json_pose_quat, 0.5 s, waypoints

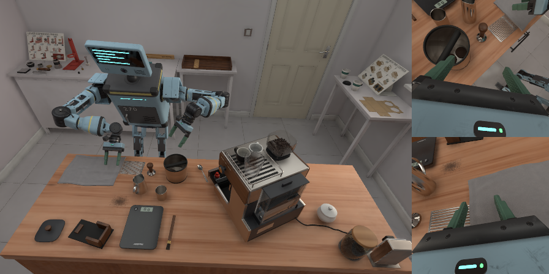R 534 -54 58, 79 0 -61, 0 -100 1, 60. L 428 313 173, 43 -49 -76, -80 -60 -7, 110. Base. Camera 1412 505 1075, -75 -1 -66, -4 100 3
{"right": {"position": [0.534, -0.054, 0.058], "rotation": [0.002, 0.898, 0.003, 0.439], "gripper": 0.060}, "left": {"position": [0.428, 0.313, 0.173], "rotation": [0.126, 0.832, -0.432, 0.324], "gripper": 0.110}, "base": [0.000, 0.000, 0.000]}

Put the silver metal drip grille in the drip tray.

{"right": {"position": [0.541, -0.054, 0.022], "rotation": [0.001, 0.898, 0.004, 0.439]}}
